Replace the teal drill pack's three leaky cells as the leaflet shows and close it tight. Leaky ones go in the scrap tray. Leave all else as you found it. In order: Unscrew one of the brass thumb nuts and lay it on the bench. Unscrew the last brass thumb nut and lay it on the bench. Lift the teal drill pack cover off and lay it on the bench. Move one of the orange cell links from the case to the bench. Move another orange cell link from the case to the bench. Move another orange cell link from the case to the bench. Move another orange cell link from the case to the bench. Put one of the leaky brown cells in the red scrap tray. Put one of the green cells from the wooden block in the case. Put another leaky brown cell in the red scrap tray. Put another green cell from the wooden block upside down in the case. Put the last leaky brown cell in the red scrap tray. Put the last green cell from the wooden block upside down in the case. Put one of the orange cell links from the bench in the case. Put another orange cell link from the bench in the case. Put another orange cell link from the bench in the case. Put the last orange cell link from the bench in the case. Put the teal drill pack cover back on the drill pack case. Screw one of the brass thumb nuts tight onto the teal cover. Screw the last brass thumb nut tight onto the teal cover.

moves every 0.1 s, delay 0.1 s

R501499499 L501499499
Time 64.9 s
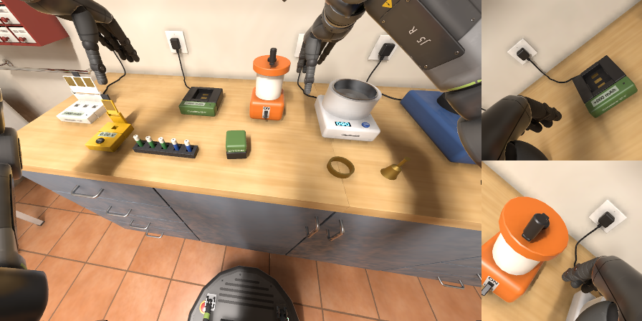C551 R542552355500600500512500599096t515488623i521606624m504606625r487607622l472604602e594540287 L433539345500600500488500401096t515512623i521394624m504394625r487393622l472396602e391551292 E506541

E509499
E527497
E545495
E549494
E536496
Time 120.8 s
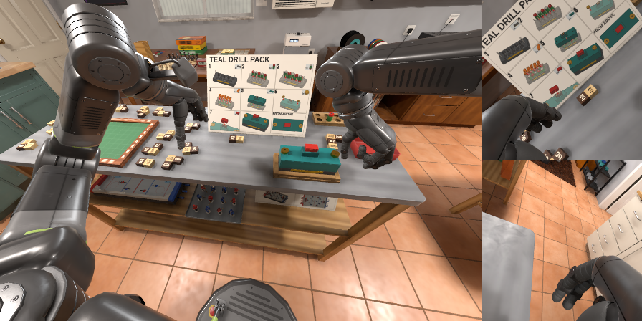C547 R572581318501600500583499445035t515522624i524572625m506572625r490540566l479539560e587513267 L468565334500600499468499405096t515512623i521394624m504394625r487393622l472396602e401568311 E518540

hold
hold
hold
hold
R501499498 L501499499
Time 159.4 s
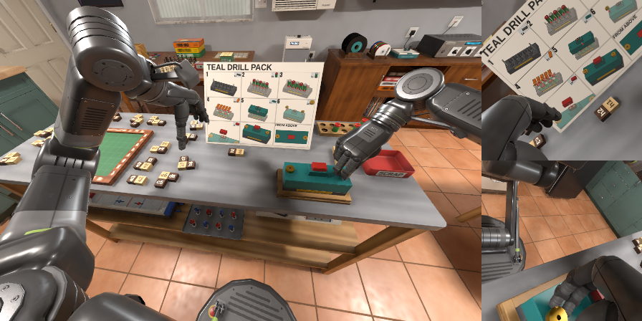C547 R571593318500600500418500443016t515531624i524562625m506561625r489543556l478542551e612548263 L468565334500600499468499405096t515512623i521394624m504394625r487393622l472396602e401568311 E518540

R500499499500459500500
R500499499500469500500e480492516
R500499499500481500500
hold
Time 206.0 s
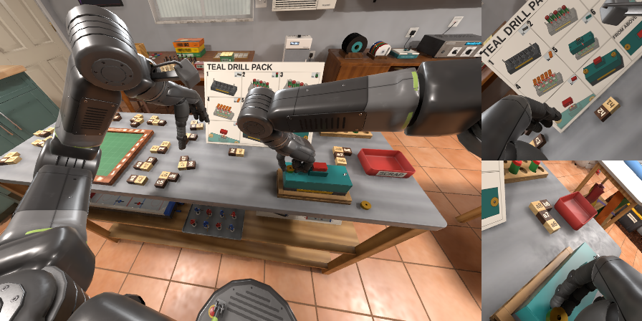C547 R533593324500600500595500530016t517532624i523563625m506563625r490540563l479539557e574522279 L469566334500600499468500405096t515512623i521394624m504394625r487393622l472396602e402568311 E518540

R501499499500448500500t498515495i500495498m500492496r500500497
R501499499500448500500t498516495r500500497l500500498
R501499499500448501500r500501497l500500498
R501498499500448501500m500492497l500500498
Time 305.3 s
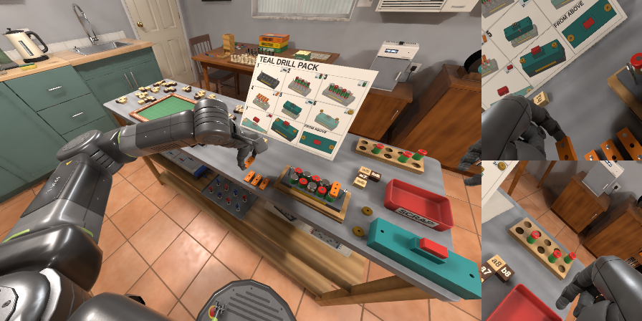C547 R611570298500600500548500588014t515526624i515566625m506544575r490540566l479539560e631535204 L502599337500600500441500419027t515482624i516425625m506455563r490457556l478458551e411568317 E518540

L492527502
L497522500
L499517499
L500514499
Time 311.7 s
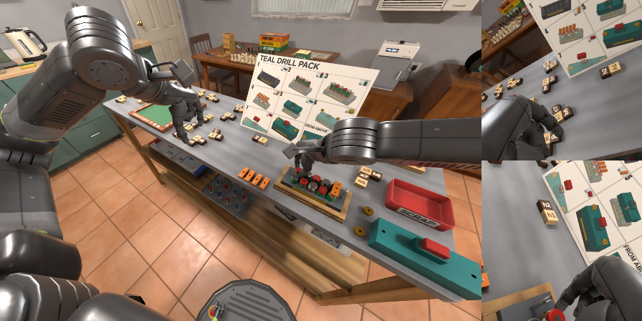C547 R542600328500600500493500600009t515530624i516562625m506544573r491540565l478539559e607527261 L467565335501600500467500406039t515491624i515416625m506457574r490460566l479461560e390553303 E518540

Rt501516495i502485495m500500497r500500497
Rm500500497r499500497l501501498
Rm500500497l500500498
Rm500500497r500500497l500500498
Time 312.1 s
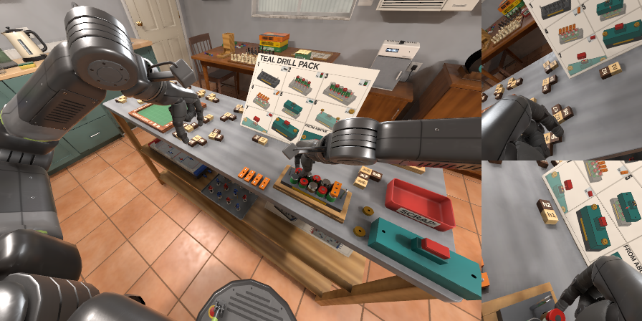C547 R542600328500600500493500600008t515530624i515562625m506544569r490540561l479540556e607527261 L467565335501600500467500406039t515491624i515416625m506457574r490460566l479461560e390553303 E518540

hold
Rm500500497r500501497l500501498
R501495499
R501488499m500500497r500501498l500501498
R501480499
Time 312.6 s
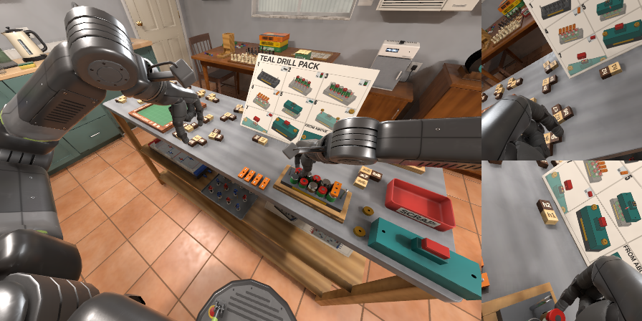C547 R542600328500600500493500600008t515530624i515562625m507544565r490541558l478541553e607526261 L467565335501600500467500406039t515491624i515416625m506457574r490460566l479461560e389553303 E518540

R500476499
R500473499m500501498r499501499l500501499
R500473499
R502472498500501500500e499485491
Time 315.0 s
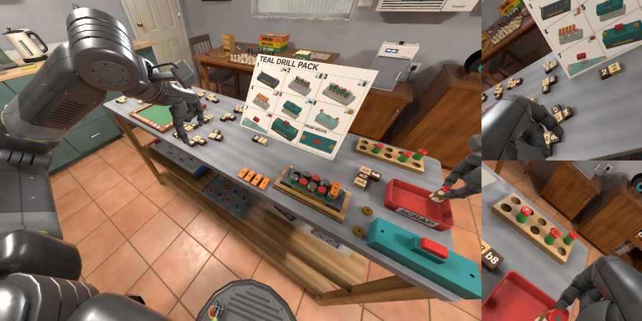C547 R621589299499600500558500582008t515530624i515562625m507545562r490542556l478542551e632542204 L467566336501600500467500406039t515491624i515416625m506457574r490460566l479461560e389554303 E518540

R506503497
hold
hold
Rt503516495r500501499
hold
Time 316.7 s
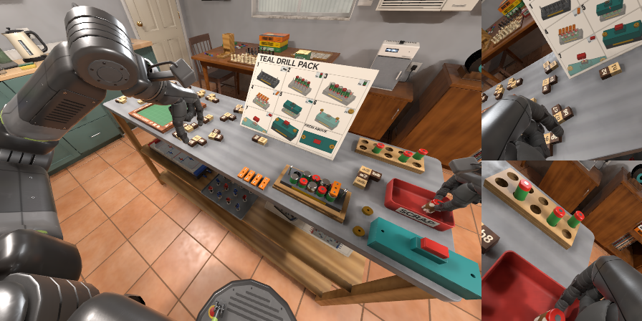C547 R625603298500600500559501581008t516531624i515562625m507545562r490543556l478542551e633548202 L467565336501600500467500406039t515491624i515416625m506457574r490460566l479461560e389553303 E518540

R499499499
hold
Rt501512497i502489497
Rt500504499i500496499
R500499500t500499500i500501500
Rt500499500i500501500
Rt500498500i500501500
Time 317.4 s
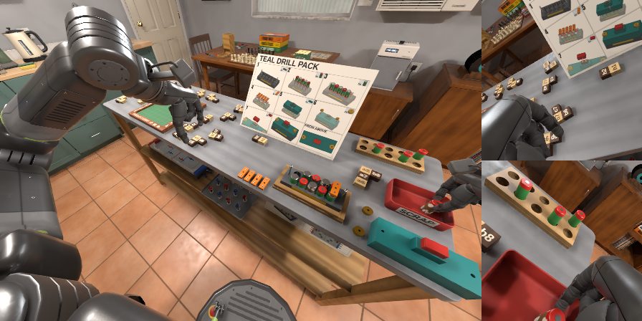C547 R625603298500600500559500581010t516530624i515563626m507545562r490543556l478542551e633548202 L467565336501600500467500406039t515491624i515416625m506457574r490460566l479461560e389553303 E518540

Rt500498500i500502500
Rt500495500i500506500m500500502r500499501l500499501
Rt500495500m500497504r500499502l500500503
Rt500497500m500498507r500498506l500499504
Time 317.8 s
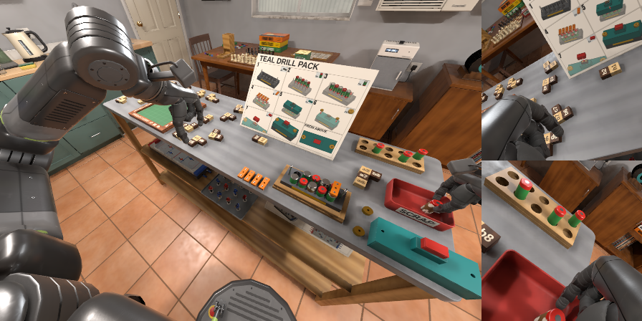C547 R625603298500600500559500581016t516525624i515568626m507545563r490542556l478542552e633548203 L467565336501600500467500406039t515491624i515416625m506457574r490460566l479461560e389553303 E518540

Rm500498507r500499504l501498506
Rm500500506r500498504
Rm500502504r500498503l501500502
R499498499m500501503r500499503l500500502
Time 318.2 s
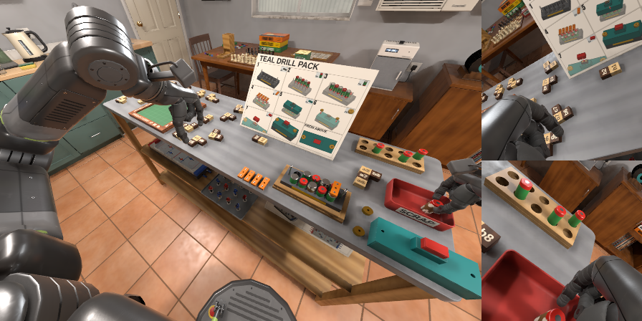C547 R625603299500600500559500581018t515524624i515570626m507543572r490539563l478540558e633548203 L467565336501600500467500406039t515491624i515416625m506457574r490460566l479461560e389553303 E518540

hold
R500497499r500501502
R500497500l501499501
R500495500
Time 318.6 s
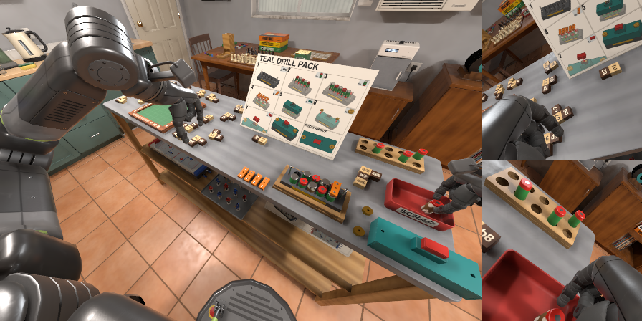C547 R625603298500600500559500581018t515524624i515570626m507543574r490540565l478539559e633548202 L467565336501600500467500406039t515491624i515416625m506457574r490460566l479461560e389553303 E518540

R499490500
R499483499r500500501
R500475500501499500500
R501471503500498500500
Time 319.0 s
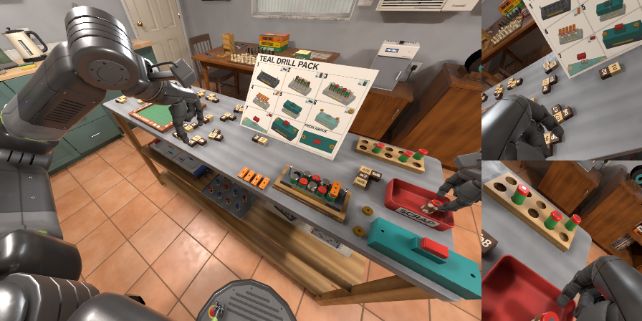C547 R625599298500600500559500581018t515524624i515570626m507543574r490540566l479539560e633547202 L467565336501600500467500406039t515491624i515416625m506457574r490460566l479461560e389553303 E518540

R503470512500496500500
R505473522500494500500
R509479535500491500500
R512485545500489500500e496483535
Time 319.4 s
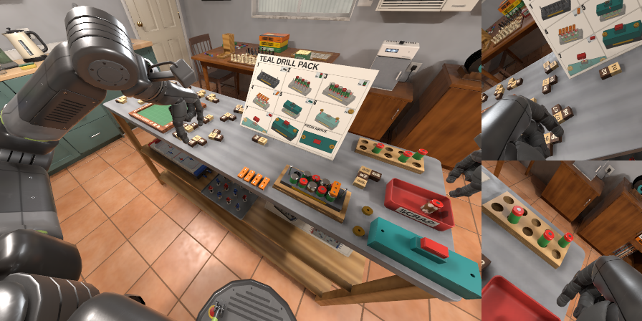C547 R627589304500600500554500584018t515524624i515570626m507543574r490540566l479539560e633544205 L467565336501600500467500406039t515491624i515416625m506457574r490460566l479461560e389553303 E518540

R514492552500487500500e494484541
R515497554501486499500e492488544
R515503554501486499500e490493546
R514506553501487499500
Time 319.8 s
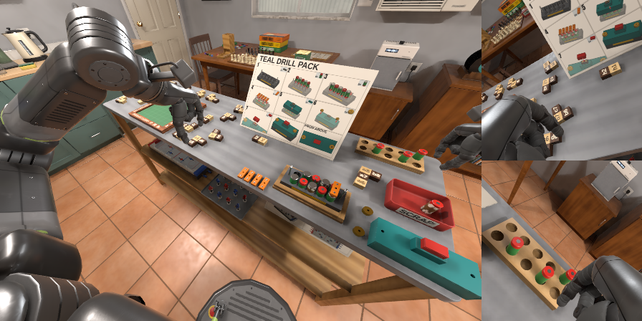C547 R632586323500600499539501592018t515524624i515570626m507543574r490540566l479539560e631539220 L467565336501600500467500406039t515491624i515416625m506457574r490460566l479461560e389553303 E518540

R512508546501489500500
R510509538501492500500
R508509527501495500500
R505506518501497499500
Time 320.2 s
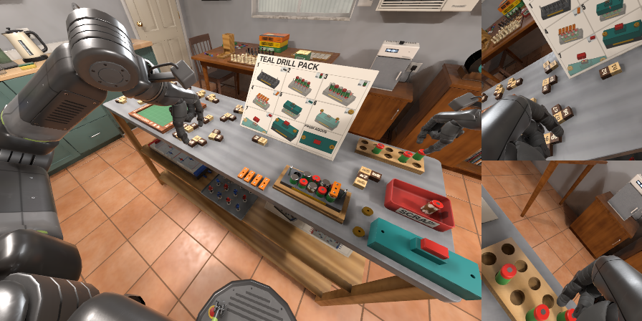C547 R637590340499600499527501596018t515524624i515571626m507543574r490540566l479539560e626540237 L467566336501600500467500406039t515491624i515416625m506457574r490460566l479461560e389554303 E518540

R502503509
hold
hold
R500499499
hold
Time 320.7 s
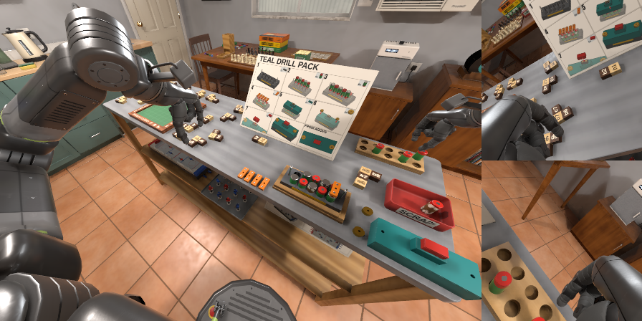C547 R638591344500600500525500597018t515524624i515571626m507543574r490540566l479539560e625541242 L467566336501600500467500406039t515491624i515416625m506457574r490460566l479461560e389554303 E518540

R500503499
R500509499
R500516498
R500521498e501506501
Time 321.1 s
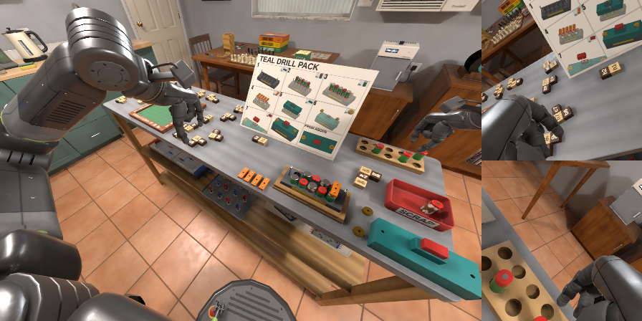C547 R638594344500600500525500597018t515524624i515571626m507543574r490540566l479539560e625542242 L467566336501600500467500406039t515491624i515416625m506457574r490460566l479461560e389554303 E518540

R500522498e501506501
R500519499
R500513499500499500500
hold
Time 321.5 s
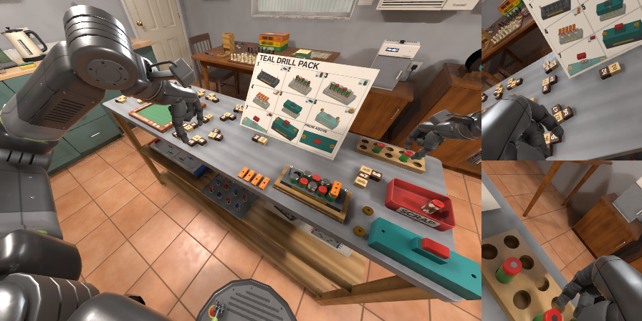C547 R638601343500600500525500597018t515524624i515571626m507543574r490540566l479539560e625544242 L467565335501600500467500406039t515491624i515416625m506457574r490460566l479461560e389553303 E518540

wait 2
R499499499
hold
Rt500504500i500494500
hold
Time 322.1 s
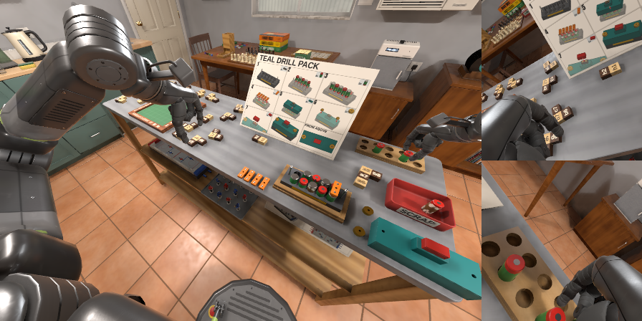C547 R638602343500600500524500597018t515524624i515570626m507543574r490540566l479539560e625545242 L467565335501600500467500406039t515491624i515416625m506457574r490460566l479461560e389553303 E518540

Rt500504500i500494500
Rt499504500i500494500
Ri500494500
Rt500504500i500498499
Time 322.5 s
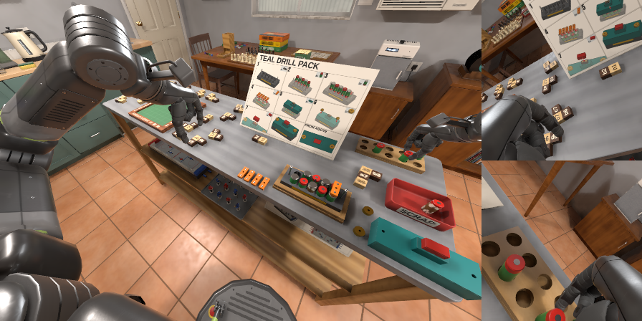C547 R638602343500600500524500597010t515528624i515563626m507543574r490540566l479539560e625545242 L467565335501600500467500406039t515491624i515416625m506457574r490460566l479461560e389553303 E518540

Rt501505499i501493498r500501499l500500499
Rt501512497i502487496m500500497r500500497l500500497
Rt502517495i503482494l501500497
Rm500500497r500500497
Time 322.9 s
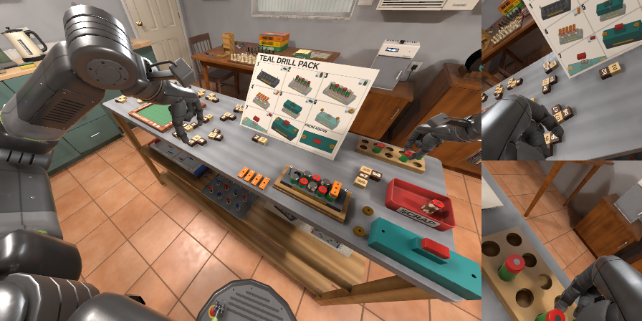C547 R638602343500600500524500597008t515529624i515561626m507543572r490540564l479539558e625545242 L467565335501600500467500406039t515491624i515416625m506457574r490460566l479461560e389553303 E518540

Rt502518495i503482494m500500497r500500497l501501497
Rm500500497r500500497
Rm500500497r500500497l500500498
Rt502518494m500500497r500500497l500500498
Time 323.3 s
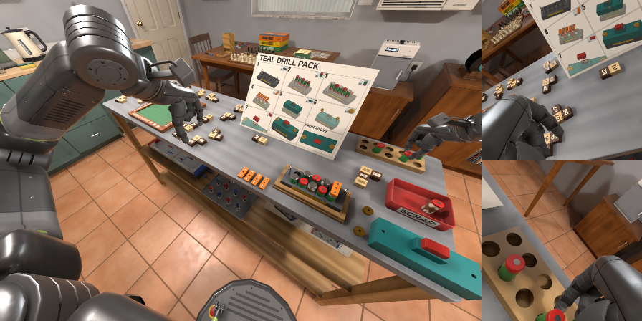C547 R638602343500600500524500597008t515530625i515561626m507544569r490540561l479540555e625545242 L467565335501600500467500406039t515491624i515416625m506457574r490460566l479461560e389553303 E518540

R499498500
Rm500500497r500501498l500501498
hold
hold
R499491499m500501498r500501499l500501499
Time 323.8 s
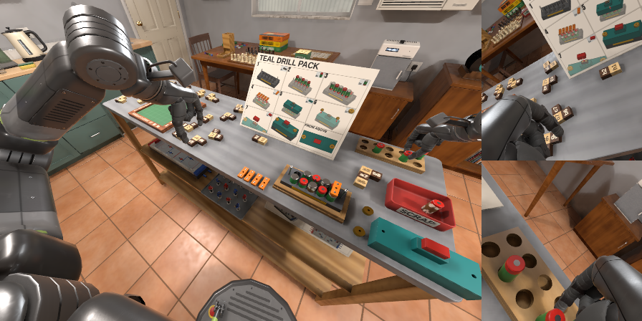C547 R638602343500600500524500597008t515530624i515561626m507544565r490540558l479540552e625545242 L467565335501600500467500406039t515491624i515416625m506457574r490460566l479461560e389553303 E518540

R499483499
R499475499
R499473498r499501499l500501499
R498472498
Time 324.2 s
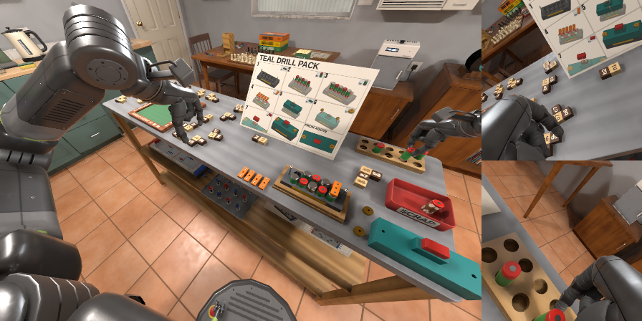C547 R638598343500600500524500597008t515530624i515561626m507545563r490541557l478541552e625543241 L467565335501600500467500406039t515491624i515416625m506457574r490460566l479461560e389553303 E518540

R495471498
R484473497500499500500e499486497
R471474495500497500500e498483494
R457477492500496500500
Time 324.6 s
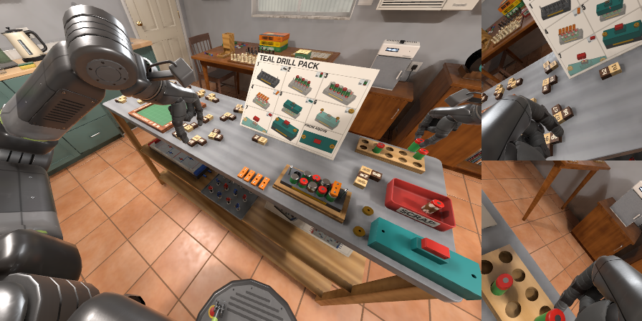C547 R636588343500600500524500597008t515530624i515561626m507545563r490542556l478542551e625540241 L467565335501600500467500406039t515491624i515416625m506457574r490460566l479461560e389553303 E518540

R449478490500496500500
R444482490500495500500
R442484490500495501500e496485498
R441487490499494501500
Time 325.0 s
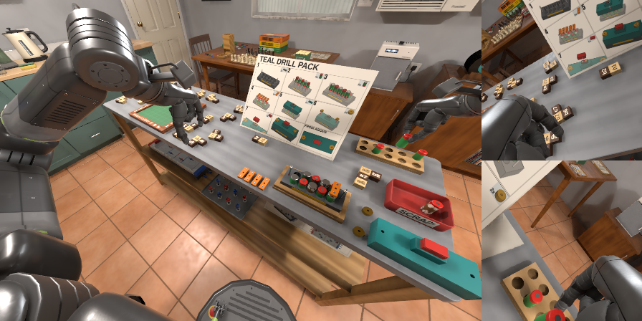C547 R618580340500600500519499598008t515530624i515561626m507545563r490542556l478542551e624534238 L467566336501600500467500406039t515491624i515416625m506457574r490460566l479461560e389554303 E518540

R440489489499494500500
R440491488500493500500
R440493489500493500500
R441494489500494501500e489487511
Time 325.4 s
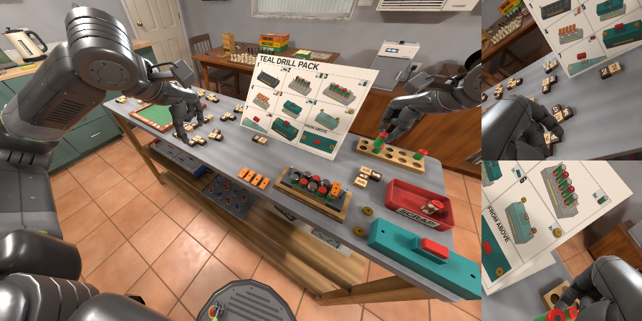C547 R593576336500600500510500600008t515530624i515561626m507545563r490542556l478542551e622529239 L467565336501600500467500406039t515491624i515416625m506457574r490460566l479461560e389553303 E518540

R440495489500494501500e486485514
R440497489500494501500e485485515
R439499489500494500500
R440502489500494500500
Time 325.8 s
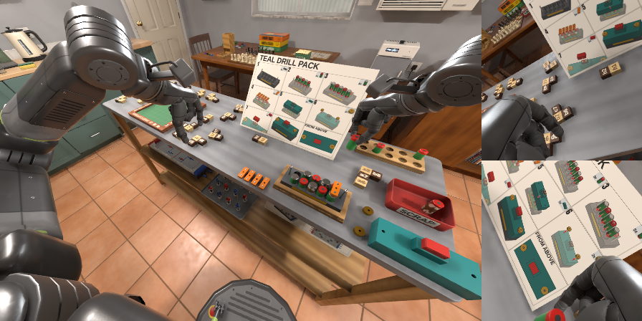C547 R574575333500600500503500600008t515530624i515561626m507545563r490542556l478542551e618524243 L467565335501600500467500406039t515491624i515416625m506457574r490460566l479461560e389553303 E518540

R442505489500495500500
R447509490500495501500e479492522
R453512491500496501500
R467516493
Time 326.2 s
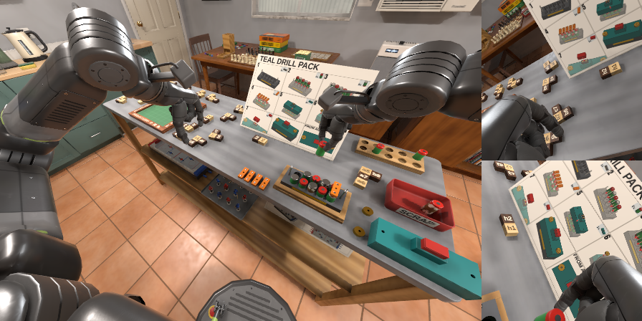C547 R552577330500600500496500600008t515530624i515561626m507545563r490542556l478542551e611521252 L467566336501600500467500406039t515491624i515416625m506457574r490460566l479461560e389554303 E518540

R480518495500498500500
R492519497
R498517498
R501510499
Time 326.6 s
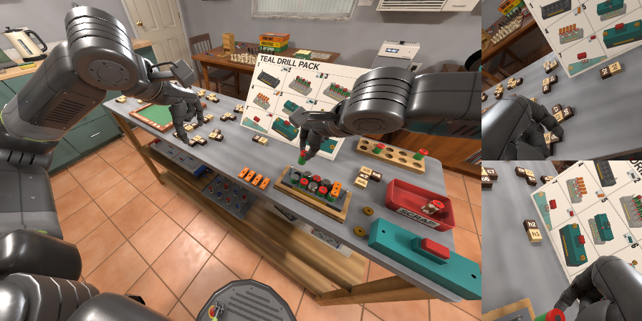C547 R542584329500600500493500600008t515530624i515561626m507545563r490542556l478542551e607522257 L467565335501600500467500406039t515491624i515416625m506457574r490460566l479461560e390553303 E518540

hold
hold
hold
hold
hold
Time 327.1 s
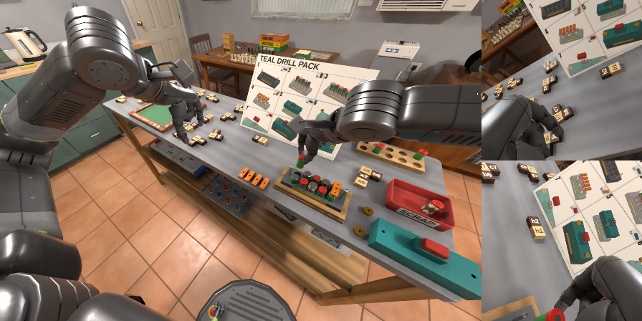C547 R542586329500600500493500600008t515530624i515561626m507545563r490542556l478542551e607522258 L467565335501600500467500406039t515491624i515416625m506457574r490460566l479461560e390553303 E518540

R502499498
hold
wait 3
R500501499
R500502498
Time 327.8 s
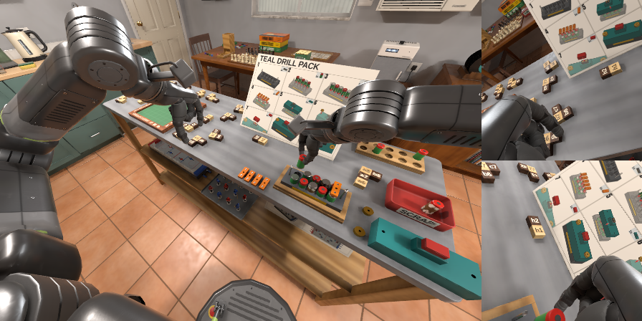C547 R542586328500600500493500600008t515530624i515561626m507545563r490542556l478542551e608523257 L467565335501600500467500406039t515491624i515416625m506457574r490460566l479461560e389553303 E518540

R501503498
R501503498
R501504498
R501505498
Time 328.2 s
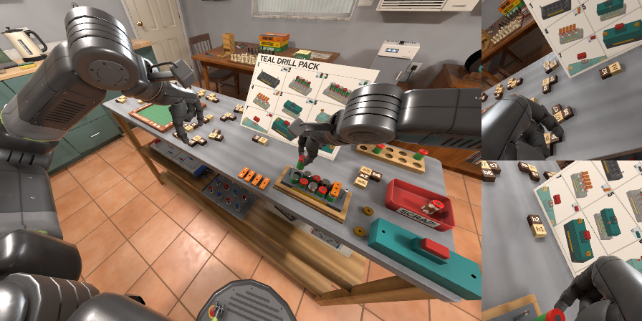C547 R542588328500600500493500600008t515530624i515561626m507545563r490542556l478542551e608523258 L467565335501600500467500406039t515491624i515416625m506457574r490460566l479461560e389553303 E518540

R501505499
R501505499e499500501
R500505499
R500505499
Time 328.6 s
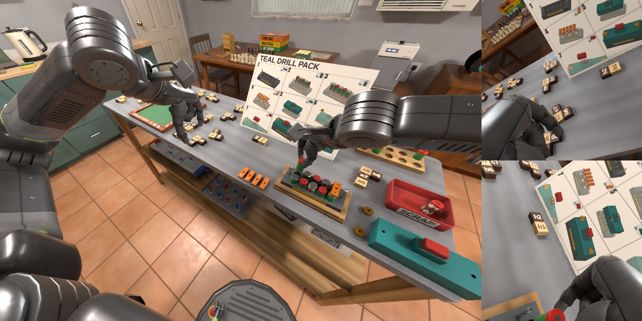C547 R543590328500600500493500600008t515530624i515561626m507545563r490542556l478542551e608524258 L467565335501600500467500406039t515491624i515416625m506457574r490460566l479461560e389553303 E518540

R500506499
R501506499
R501506498
R501505498
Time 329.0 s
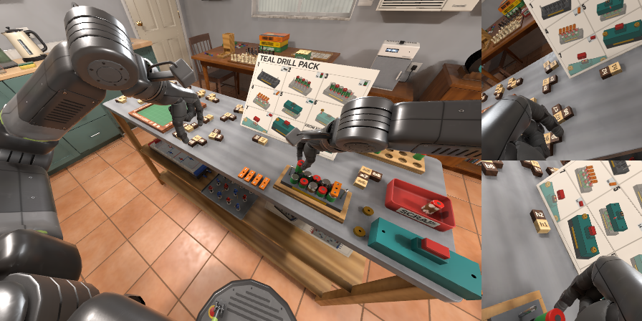C547 R542593328500600500493500600008t515530624i515561626m507545563r490542556l478542551e608525259 L467565335501600500467500406039t515491624i515416625m506457574r490460566l479461560e390553303 E518540

R501505499
R500504499
R500504499
R500504499
